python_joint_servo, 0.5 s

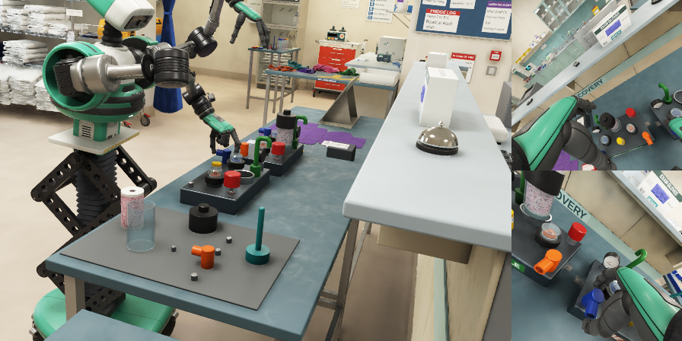R joints 108 4 -110 110 57 -86 120, 407 90 84, 8 0 -100, 99 -13 8, 62, tips 15 8 124, 24 84 126, 6 85 126, -10 40 60, -22 40 54. L joints 117 60 -60 107 87 -108 44, 426 252 447, 0 0 -100, -100 0 0, 96, tips 15 12 123, 21 -106 124, 4 -106 125, -13 -107 122, -28 -104 102. Torso joints 272. Base. Camera 818 -1459 575, -18 93 -33, 97 21 8
right.servo_j([1.889, 0.071, -1.924, 1.925, 1.000, -1.497, 2.092])
right.gripper.move(0.062)
right.move_thumb(0.015, 0.008, 0.124)
right.move_index(0.024, 0.084, 0.126)
right.move_middle(0.006, 0.085, 0.126)
right.move_ring(-0.010, 0.040, 0.060)
right.move_little(-0.022, 0.040, 0.054)
left.servo_j([2.050, 1.050, -1.047, 1.860, 1.523, -1.893, 0.766])
left.gripper.move(0.096)
left.move_thumb(0.015, 0.012, 0.123)
left.move_index(0.021, -0.106, 0.124)
left.move_middle(0.004, -0.106, 0.125)
left.move_ring(-0.013, -0.107, 0.122)
left.move_little(-0.028, -0.104, 0.102)
torso.move(0.272)
base.move(0.000, 0.000, 0.000)

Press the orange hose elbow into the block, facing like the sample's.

right.servo_j([1.945, 0.133, -1.862, 1.969, 1.078, -1.550, 2.067])
right.move_index(0.023, 0.085, 0.126)
right.move_ring(-0.010, 0.040, 0.065)
right.move_little(-0.021, 0.040, 0.057)
left.servo_j([2.045, 1.053, -1.049, 1.864, 1.522, -1.888, 0.768])
torso.move(0.274)
